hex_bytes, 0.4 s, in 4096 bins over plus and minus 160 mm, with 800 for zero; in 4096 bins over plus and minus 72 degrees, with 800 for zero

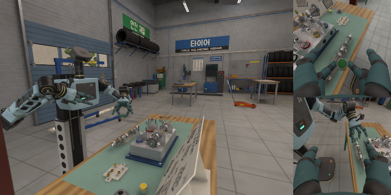R -379 161 862, 40 48 78, 90 -5 -43, 112, tips 19 -66 131, 19 66 131, -19 66 131, -19 -66 131. L -170 288 1007, 6 68 -73, -100 1 -7, 112, tips 19 66 131, 19 -64 132, -19 -20 132, -19 21 133. Base. Camera 463, 0 17 99, 100 1 0

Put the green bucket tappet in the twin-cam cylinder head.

7FD8017FC80080080000080080080080080080080080080080080080087E89B83F7CF7F382B000800800800800800800800800800800800800800800800
